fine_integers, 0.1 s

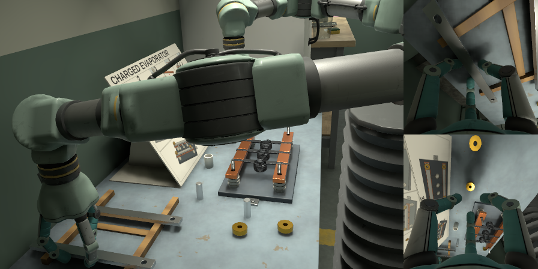R 499 -232 965, 0 0 -100, -95 32 0, 40, tips 0 -28 147, 25 14 147, -24 14 147. L 649 343 876, 0 0 -100, 1 -100 0, 36, tips 0 24 149, 23 -14 147, -23 -14 147. Base. Camera 272 738 1289, 31 -87 -39, -95 -30 -8
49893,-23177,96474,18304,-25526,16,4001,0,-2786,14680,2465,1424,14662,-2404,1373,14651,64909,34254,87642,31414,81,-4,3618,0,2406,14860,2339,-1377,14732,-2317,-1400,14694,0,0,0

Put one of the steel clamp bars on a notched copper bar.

49891,-23176,96472,18305,-25526,15,3997,0,-2726,14645,2491,1429,14637,-2440,1381,14662,64903,34258,87677,31412,81,-5,1633,0,1376,14643,1983,-1147,14629,-1954,-1077,14595,-22,-8,-2
